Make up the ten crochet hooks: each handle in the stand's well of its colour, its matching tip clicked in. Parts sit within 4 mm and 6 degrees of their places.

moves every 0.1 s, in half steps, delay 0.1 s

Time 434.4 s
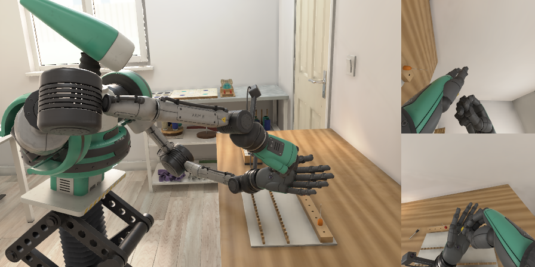C516 R545582460509569572594518471000t516560614i524550621m505546616r490541563l478539557e448525388 L550578456499428431405479524030t555396574i527356596m505347602r482356598l460378585e472613557

R507488483t496467510i504516505m500520508r500500502
R506496491t496468509m499517507
Ri500507502m500507502
Ri498501501m501501501
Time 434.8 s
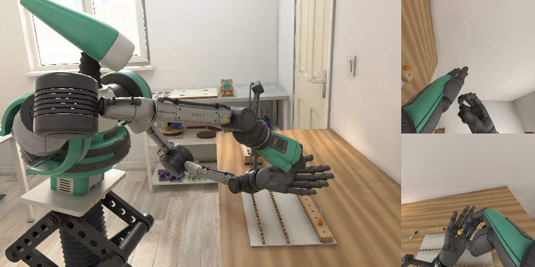C516 R546580457509569572594518471018t513532624i527565625m505565624r490541565l479539559e446526386 L550578456499428431405479524030t555396574i527356596m505347602r482356598l460378585e472613557

Rt501499500i498500500
hold
Rt501501501i499499500
Rt501501501i499499500m500499500
hold
R502498501t501501500i499499499m501499500
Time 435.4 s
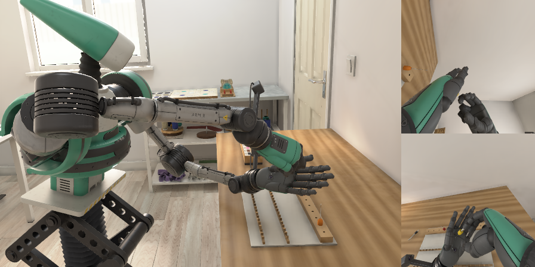C516 R546580457509569572594518471022t514528624i525565626m506565625r490541566l479539560e446526386 L550578456499428431405479524030t555396574i527356596m505347602r482356598l460378585e472613556

R509502499t501501500
R516506502
R519512506
R516516513
